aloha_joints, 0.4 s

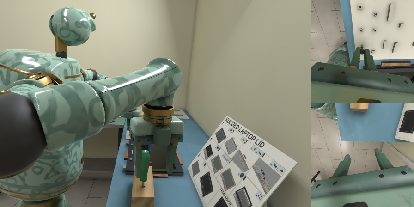R joints 129 82 -106 128 -121 122 -93, 360 -362 235, 1 0 -100, 99 13 1, 66. L joints 79 85 -89 115 -126 87 73, 378 436 51, -1 1 -100, 93 -37 -1, 12. Torso joints 289. Base. Camera 258 -793 488, 21 96 -21, 98 -20 7
[1.377, 1.490, -1.558, 2.001, -2.192, 1.521, 1.280, 0.11, 2.260, 1.439, -1.847, 2.242, -2.104, 2.127, -1.623, 0.60, 0.289, 0.000, 0.000, 0.000]

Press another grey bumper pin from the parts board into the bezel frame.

[1.516, 1.353, -1.555, 2.060, -2.230, 1.715, 1.380, 0.00, 2.258, 1.439, -1.849, 2.242, -2.104, 2.124, -1.622, 0.60, 0.289, 0.000, 0.000, 0.000]
